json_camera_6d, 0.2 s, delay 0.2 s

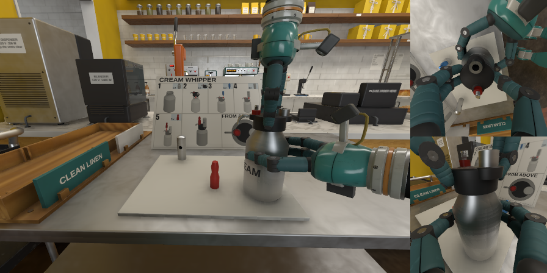R 126 28 325, -60 -9 79, 79 -18 58, 72, tips 0 -45 145, 12 43 146, -12 43 146. L 121 -37 306, 0 96 30, -38 27 -89, 50, tips 0 32 145, 12 -35 146, -12 -35 146. Base. Head 25 17. Camera 224, 0 -96 -29
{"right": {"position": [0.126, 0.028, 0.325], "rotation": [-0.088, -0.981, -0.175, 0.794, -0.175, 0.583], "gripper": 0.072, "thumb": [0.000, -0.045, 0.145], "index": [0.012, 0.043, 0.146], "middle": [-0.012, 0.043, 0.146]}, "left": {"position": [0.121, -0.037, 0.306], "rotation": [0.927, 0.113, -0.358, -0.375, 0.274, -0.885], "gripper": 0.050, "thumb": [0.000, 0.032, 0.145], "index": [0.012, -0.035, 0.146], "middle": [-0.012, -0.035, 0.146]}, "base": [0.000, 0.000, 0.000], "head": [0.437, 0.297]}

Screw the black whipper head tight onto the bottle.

{"right": {"position": [0.125, 0.029, 0.324], "rotation": [-0.089, -0.980, -0.175, 0.788, -0.177, 0.589], "gripper": 0.057, "thumb": [0.000, -0.005, 0.134], "index": [0.012, 0.010, 0.139], "middle": [-0.012, 0.010, 0.139]}, "left": {"position": [0.121, -0.037, 0.306], "rotation": [0.801, 0.179, -0.571, -0.598, 0.238, -0.765], "gripper": 0.035, "thumb": [0.000, -0.004, 0.130], "index": [0.012, -0.004, 0.138], "middle": [-0.012, -0.004, 0.138]}, "base": [0.000, 0.000, 0.000], "head": [0.435, 0.297]}
